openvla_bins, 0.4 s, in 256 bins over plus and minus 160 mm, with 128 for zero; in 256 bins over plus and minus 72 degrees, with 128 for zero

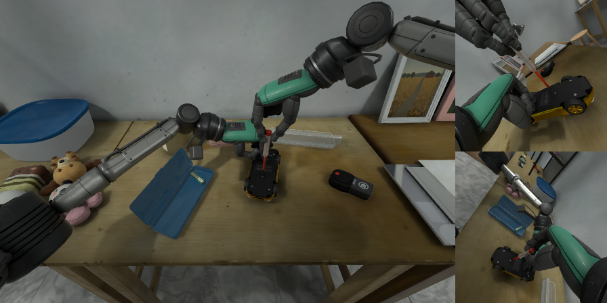R 86 -33 413, -2 75 66, -96 -21 21, 0, tips 14 38 124, 24 56 125, 6 51 124, -10 43 56, -22 41 51. L 94 17 533, 51 62 60, -86 39 33, 0, tips 21 -44 80, 17 -51 125, 6 -43 74, -10 -40 66, -23 -39 60. Base. Head 5 25. Camera 420, -2 -75 -66

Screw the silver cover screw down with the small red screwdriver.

128 130 127 128 128 128 0 128 128 128 128 128 128 128 128 128 128 128 128 128 128 128 128 128 128 128 128 128 0 128 128 128 128 128 128 128 128 128 128 128 128 128 128 128 128 128 128 128 128
